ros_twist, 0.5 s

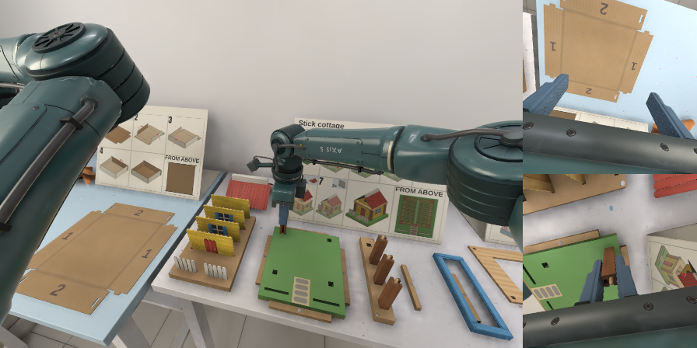R 531 53 74, 0 0 -100, 100 -1 0, 17. L 390 546 227, 0 0 -100, 0 100 0, 110. Base. Camera 117 20 462, 83 18 -53, 22 -98 0

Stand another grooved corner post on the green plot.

right_twist: {linear: {x: 0.000, y: 0.000, z: 0.012}, angular: {x: -0.01, y: 0.00, z: 0.00}}
right_gripper: {position: 0.031}
left_twist: {linear: {x: 0.000, y: 0.000, z: 0.000}, angular: {x: 0.00, y: 0.00, z: 0.00}}
left_gripper: {position: 0.110}
cmd_vel: {linear: {x: 0.000, y: 0.000}, angular: {z: 0.000}}
